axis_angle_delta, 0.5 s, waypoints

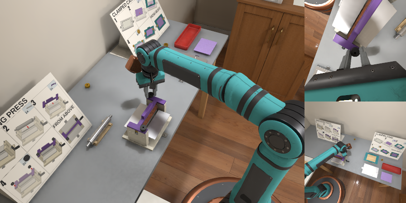R 560 -201 930, 0 0 -100, 68 73 0, 26. Camera 176 519 1795, 31 -59 -75, -89 -46 -1

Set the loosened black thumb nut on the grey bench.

position: -0.2 0.1 0.0; rotation: 0.00 0.01 1.00 65.1; gripper: 0.0
